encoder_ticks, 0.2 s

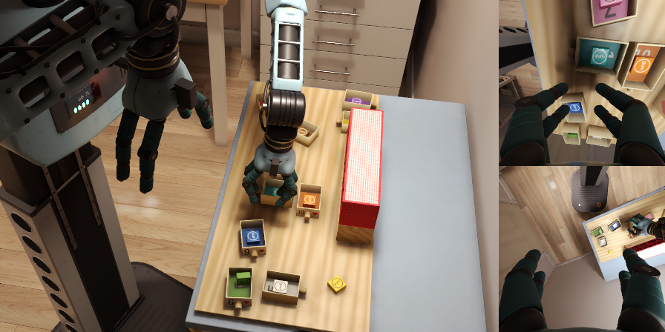R joints 131 37 -92 113 129 -98 -13, 336 -93 1312, 0 0 -100, 0 100 0, 112, tips 19 -66 131, 19 66 131, -19 66 131, -19 -66 131. L joints 48 68 -89 121 -116 59 83, 318 207 887, -4 -20 -98, 90 43 -12, 38, tips 19 27 132, 19 -27 132, -19 -27 131, -19 27 131. Torso joints 830. Base. Camera 718 -492 1873, -36 56 -74, 85 53 -1
3544,2474,997,3330,3520,933,1904,112,19,-66,131,19,66,131,-19,66,131,-19,-66,131,2599,2817,1040,3430,727,2722,2992,38,19,27,132,19,-27,132,-19,-27,131,-19,27,131,830,0,0,2048

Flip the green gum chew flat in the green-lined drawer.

3544,2475,997,3331,3520,933,1905,112,19,-66,131,19,66,131,-19,66,131,-19,-66,131,2640,2620,1036,3342,783,2806,2802,37,19,27,132,19,-27,132,-19,-27,131,-19,27,131,830,0,0,2048
